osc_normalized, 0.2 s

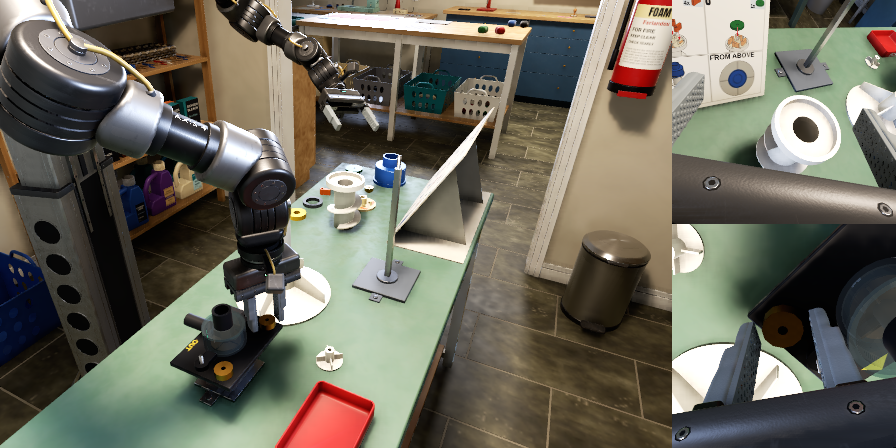R 465 -339 835, 0 0 -100, -74 -67 0, 37. L 549 246 985, 53 -74 -41, -76 -63 17, 110. Base. Camera 649 -891 1356, -11 86 -51, 99 14 2

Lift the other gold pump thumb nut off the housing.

[0.000, -0.003, 0.013, -0.002, -0.005, 0.008, 0.30, 0.000, 0.000, 0.000, 0.000, 0.000, 0.000, -1.00, 0.000, 0.000, 0.000]
